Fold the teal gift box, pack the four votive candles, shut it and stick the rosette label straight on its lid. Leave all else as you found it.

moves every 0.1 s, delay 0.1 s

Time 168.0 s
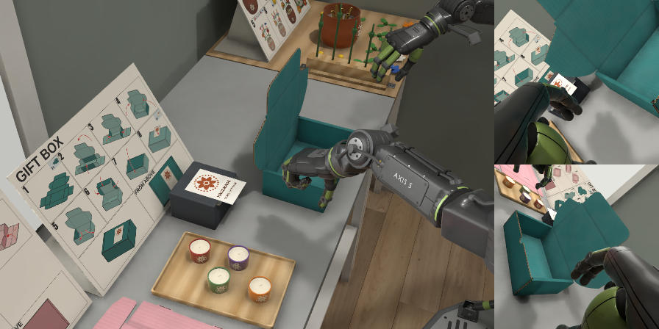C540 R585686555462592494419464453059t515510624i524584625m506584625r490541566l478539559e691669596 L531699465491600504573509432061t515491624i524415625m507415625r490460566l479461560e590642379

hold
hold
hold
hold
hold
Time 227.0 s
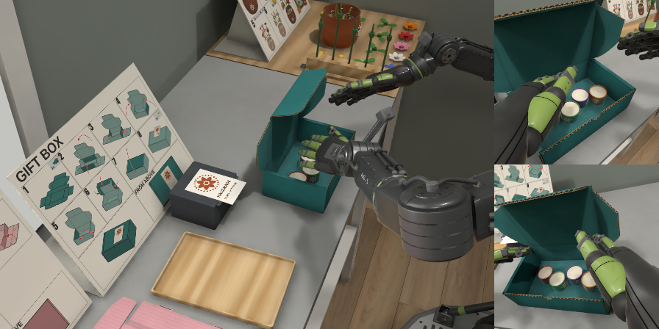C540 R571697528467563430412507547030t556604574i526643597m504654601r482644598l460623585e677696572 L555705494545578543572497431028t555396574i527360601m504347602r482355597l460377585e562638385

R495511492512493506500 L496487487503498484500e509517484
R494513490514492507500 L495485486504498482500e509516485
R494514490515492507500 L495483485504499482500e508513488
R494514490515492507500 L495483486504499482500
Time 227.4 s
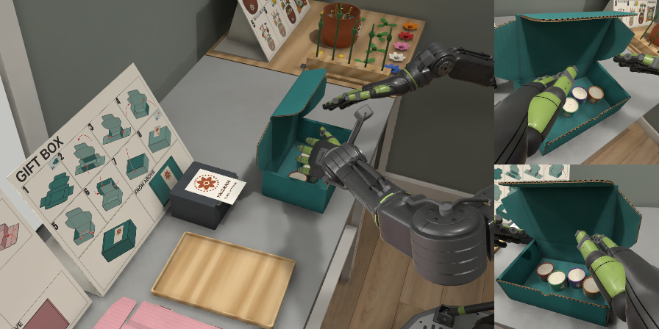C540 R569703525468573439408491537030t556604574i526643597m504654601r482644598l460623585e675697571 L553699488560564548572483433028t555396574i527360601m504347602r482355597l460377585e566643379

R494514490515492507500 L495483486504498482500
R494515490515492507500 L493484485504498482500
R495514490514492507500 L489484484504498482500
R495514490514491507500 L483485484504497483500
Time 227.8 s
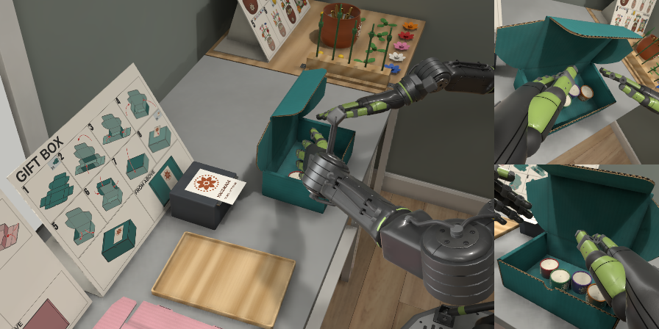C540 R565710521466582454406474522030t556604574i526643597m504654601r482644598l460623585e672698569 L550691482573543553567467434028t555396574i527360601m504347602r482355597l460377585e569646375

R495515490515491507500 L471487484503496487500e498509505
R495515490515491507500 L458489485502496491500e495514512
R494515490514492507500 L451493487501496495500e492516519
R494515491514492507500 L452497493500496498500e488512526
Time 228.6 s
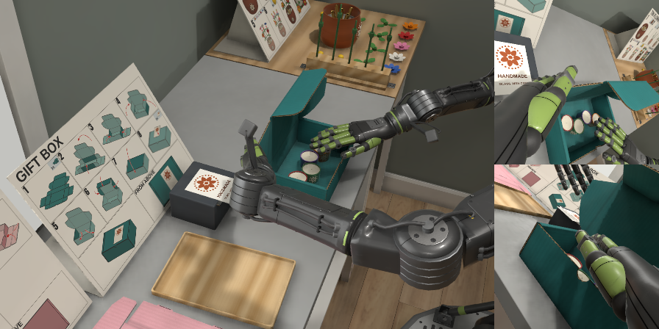C540 R559724513457589483413454482030t556604574i526643597m504654601r482644598l460623585e667700565 L519685478575523563565456438028t555396574i527360601m504347602r482355597l460377585e562655390

R500519498 L498501524
R501517499
R502516500
R502514499 L502499499500499500500
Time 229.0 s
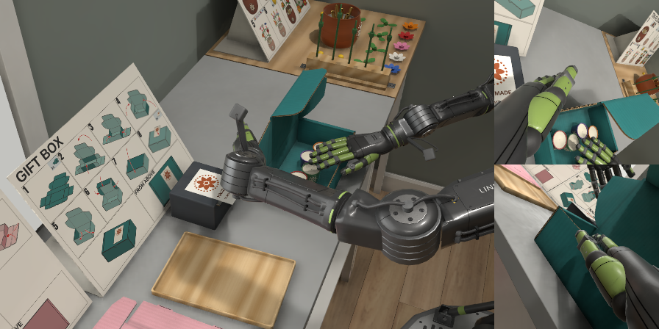C540 R558733512455588487415453475030t556604574i526643597m504654601r482644598l460623585e667702562 L516686489575523563565456438028t555396574i527360601m504347602r482355597l460377585e560657400

R502512500m500499501
Ri501499502
Rm500500499
Ri502497504m500501498 L500499501
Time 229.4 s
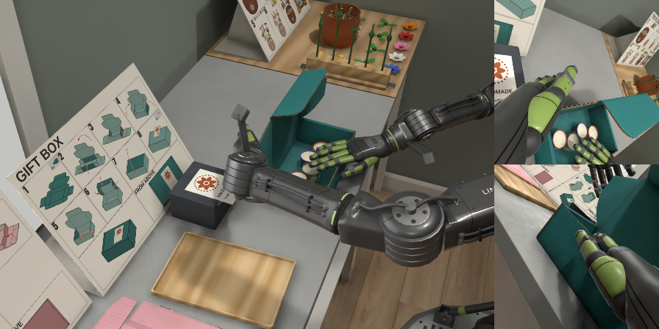C540 R558734512453587487416451475031t556604574i526646593m504653604r482644598l460623585e668703561 L517685488574523563566456439028t555396574i527360601m504347602r482355597l460377585e560657399

hold
Ri501495506m500502497
Ri501495506m500502496 L500499501
Ri501495506m500502496
Ri501495506m500502495
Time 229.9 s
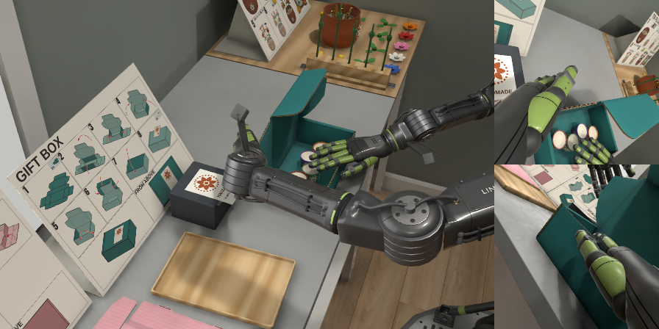C540 R558734512452587487417451475030t556604574i527645594m504652605r482644598l460623585e668703561 L516685489574523563566456439028t555396574i527360601m504347602r482355597l460377585e560657400

Ri501495506m500503494
Ri501495507m500503494
Rm500501499
Ri501494508m500498504 L501499510
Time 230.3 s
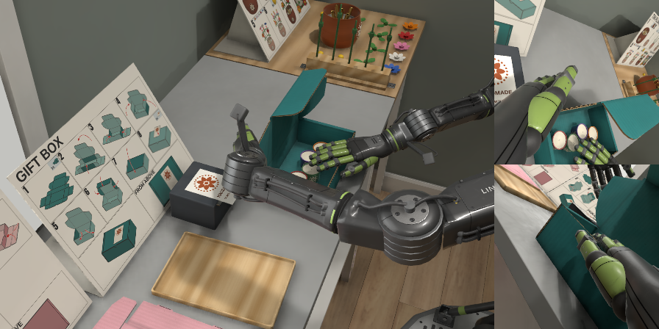C540 R558734512452587486417450476030t556604574i527645595m504654600r482644598l460623585e668703561 L516685489574523563566456439028t555396574i527360601m504347602r482355597l460377585e560657400

Ri501492509 L502499525499500500500
Rm500499502 L511499525
Ri501490510 L523499510
Ri501493508 L530500498499497500500
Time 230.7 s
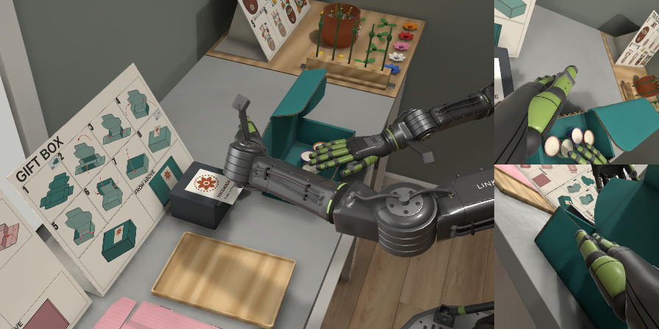C540 R557733512452586485417449476030t556604574i527645595m504653602r482644598l460623585e668703561 L518685496574523563566455439028t555396574i527360601m504347602r482355597l460377585e559657404

R505515501i500489510 L532499497497495499500
Ri500494506 L528500503495491498500e506487473
Ri500490509 L520500510494487497500
Ri500495503 L513501514493484496500l500501501
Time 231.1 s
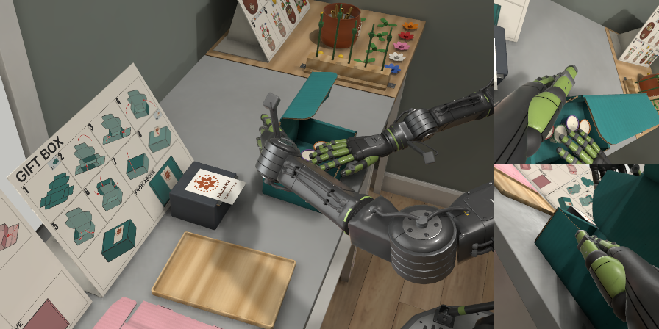C540 R558733511451586485417449476029t556604574i527642599m504653602r482644598l460623585e668703561 L530685496569526568570453447028t555396574i527360601m504347602r482355597l460376584e562655390

L509501515493483495500
Ri500496502 L505501514494483494500l499503503
Ri500498501 L503500514495483494500
L502500514495483495500
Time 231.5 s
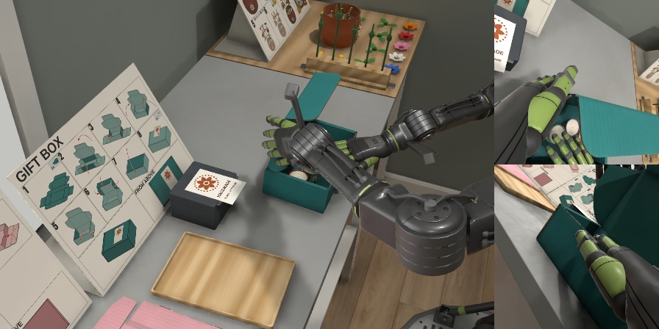C540 R558734512452587486417450475028t556604574i527640599m504653602r482644598l460623585e668703561 L533686502552530580578445471028t555396574i527360601m504347602r482355597l461375583e562645387

Ri500500501 L501501514495483495500
Ri500501500 L500501513496482494500l498503503e494482517
L499501512496482494500r500501501l497503504e496497512
Ri499499502 L497501512497481495500
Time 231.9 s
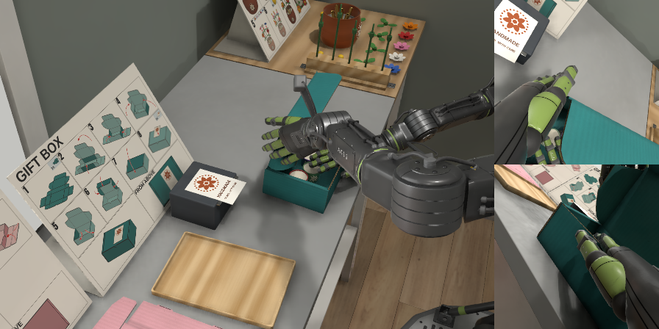C540 R558734512452587487417451475029t556604574i527642597m504653602r482644598l460623585e668703561 L532686506535533588579439492028t555396574i527360601m504347602r483354596l461376583e559634393

L496501512497481495500l498504504
L495499513498481495500
Ri500497504e501500498 L494500513499481496500e496518518
L494500513499481496500r499501502l499502502e496525520
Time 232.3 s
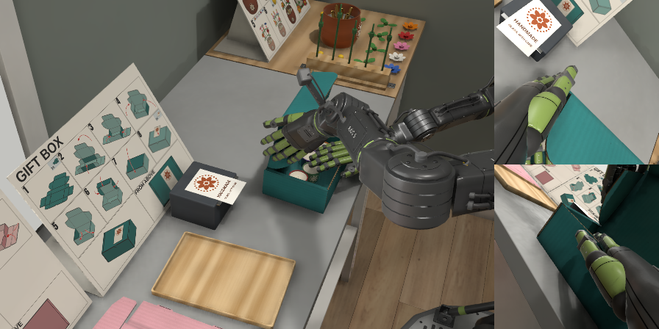C540 R558734512453587487417451475030t556604574i527645595m504653602r482644598l460623585e667703562 L529687512509536593573434518028t555396574i527360601m504347602r483355597l460378586e558636399

Ri500495506 L494501513499481496500e498533521
L496501511499485497500r500501501e500533520
Ri500495506 Lr500499498e501520511
R505503500i501495506 L501499497500501500500t500500501i500497496r500499498l500501502
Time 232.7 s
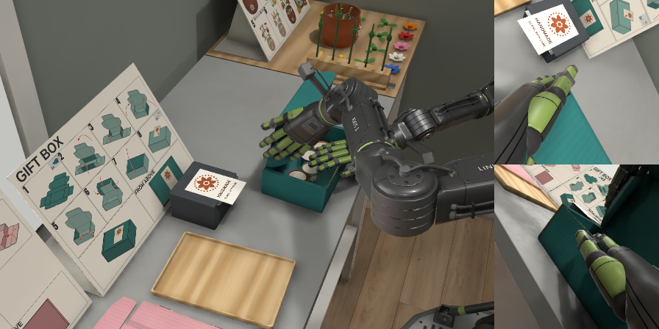C540 R558734512453587487417451475030t556604574i526644595m504653602r482644598l460623585e667703562 L526687515489537592563431535028t556396574i527360601m504347602r482355598l459378586e557648406

R508489499i501494507 L500497483501509501500r500499499e506508476
R508477500497502497500i501495506 L497497471501514502500l500501501e510506462
R508469504492505495500i500499501 L496497465501515503500t499500500e512499459
R509471508488507493500i500504496 L496495467501516503500l500499499e511491465
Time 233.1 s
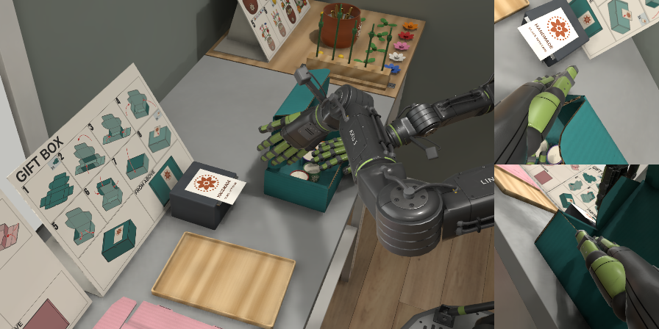C540 R560729512455588485415453477027t556604574i527639602m504653602r482644598l460623585e668702563 L525687509497537593567431529028t556396575i526359601m504347602r482355597l460379588e559651397

R508476511486508493500i500505495 L496495471501516502500l501498498
R506485509489506494500 L496496479500512501500
R504493504494503497500 L499498491500506501500i500501500l500498498
Ri500501499 Li500497496l500498498
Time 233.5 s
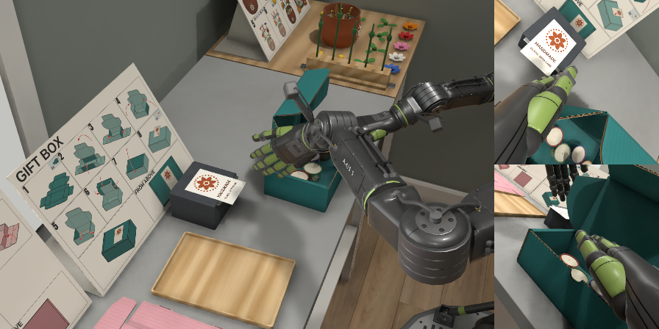C540 R563720515462589474409459494030t556604574i527644597m504653602r482644598l460623585e670699567 L524685497516536592573433513028t555396574i526359601m504347602r482355597l460378587e563648384

hold
Ri500501498 L501499500l500499498
hold
hold
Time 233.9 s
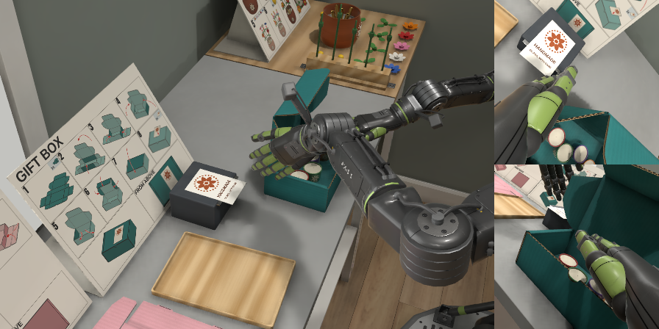C540 R563719515462588472409459495030t556604574i527644596m504653602r482644598l460623585e670699567 L523685496518536592574434512028t555396574i526359601m504347602r482355597l460377585e564648384

R502499500i500501498 Ll499499499
Ri500501498 Li500501500
R502499500i500502497 Li501497496
Ri500502497 Ll500499498
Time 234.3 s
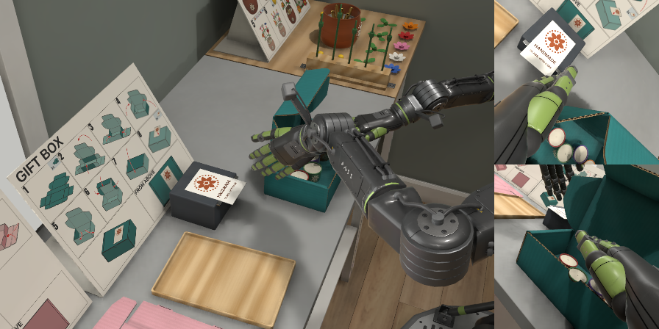C540 R564719515462588472409459495029t556604574i527642600m504653602r482644598l460623585e670699567 L523685496517536592574434512028t555396574i526360601m504347602r482355597l460377585e564648384

hold
R502498501499500499500 L501499500500501500500i500497496
R504492505494503496500 L498498502498506498500l500499499
R505485510489507494500 L495497505496511496500i500501500
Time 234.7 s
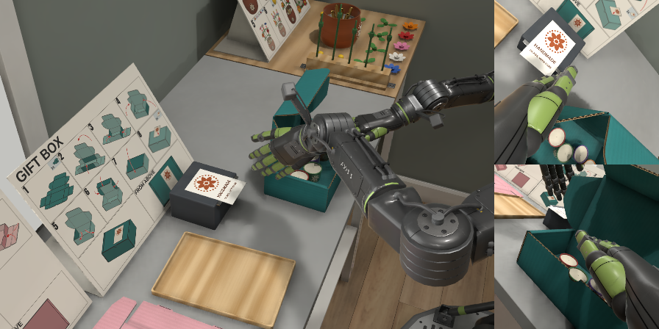C540 R564719515463588472408460495028t556604574i526641600m504653602r482644598l460623585e670699567 L523685496518536592574434512028t555396574i527359601m504347602r482355597l460378586e564648384

R506481512486509493500 L493496509496514496500i500497496
R508482512485509492500 L493496513495515495500l500499498
R509482511485508492500 L493495514495515495500
R508482511485508492500 L494496513495513495500
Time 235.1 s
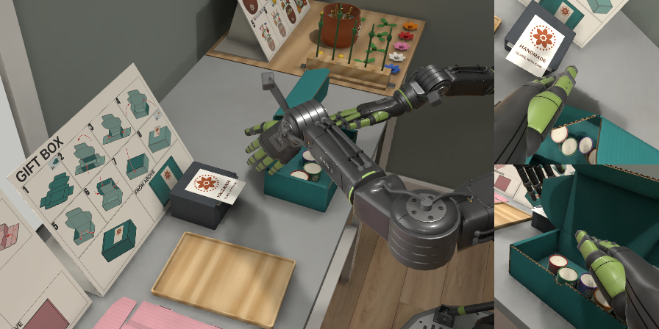C540 R567712519468585459405471513028t556604574i526641600m504653602r482644598l460623585e672697570 L521685499538540584570429502028t555396574i526360601m504347602r482355597l460377585e560647392

R508482511486508492500e503491510 L497497508497508497500l500499499
R509482511486508492500e504491510 Li500501500
R509482511485508492500 Li501497496l499498498
R508482511485508493500 Ll499498498
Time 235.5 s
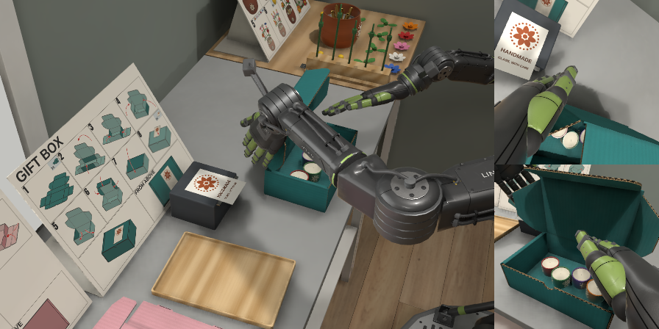C540 R570705523472579446405485527028t556604574i526641600m504653602r482644598l460623585e674694574 L520684503550541576566425497028t555396574i526359601m504347602r482355597l461378586e558647401

R508482511486508493500
R508483511486508492500
R508483511485508492500 Li500501500l500501500
R508483511485508492500 Li500497496l500501501
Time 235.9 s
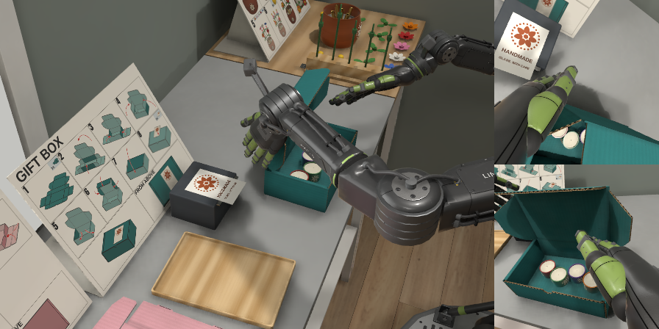C540 R574697528473567431409506541028t556604574i526641600m504653602r482644598l460623585e677692576 L520684503550541576567426497028t555396574i527359600m504347602r482355597l460376584e558647401

R509483510486508492500
R509483510486508492500
R509483511485508492500
R508483511485508493500
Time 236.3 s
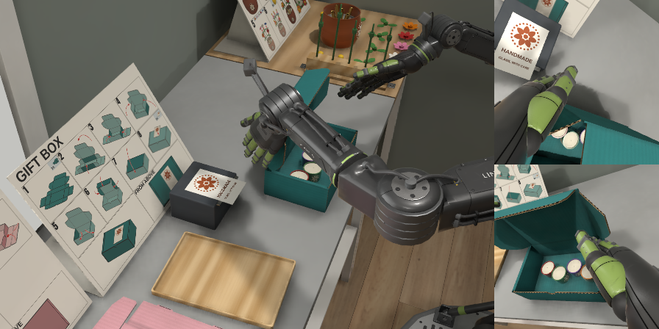C540 R577689533472553420416527548028t556604574i526641600m504653602r482644598l460623585e679689579 L520684503550541576567426497028t555396574i526359601m504347602r482355597l460377585e558647401

R506483511486508492500 Li500501500
R503484511486508491500 Li500497496
R493486514488507490500
R482489517490506489500
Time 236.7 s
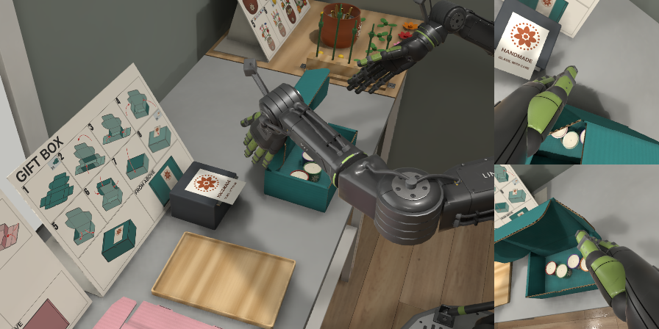C540 R579681537467538414427548549028t556604574i526641600m504653602r482644598l460623585e681687580 L520684503550541576567426497028t555396574i526361602m504347602r482355597l460377585e558647401

R467495518494504488500
R456501518498501488500 Li500501500
R452503518501500489500 Li501497497
R452504518502500489500
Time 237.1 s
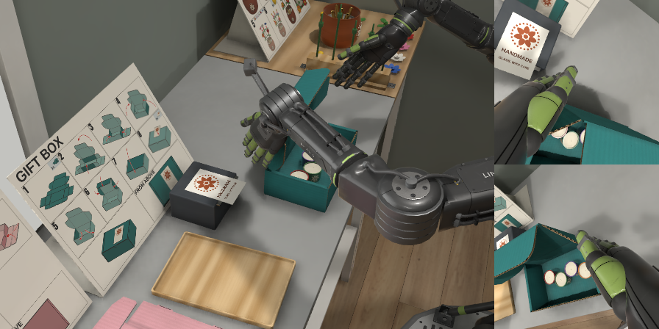C540 R566679546469535411440565546028t556604574i526641600m504653602r482644598l460623585e664683581 L520684503550541576567426497028t555396574i526360601m504347602r482355597l460377585e558647401

R453504516502500489500
R455504510501500490500 Li500500499
R464502491501500494500 Li500500499
R476501474502501498500 Li500500499
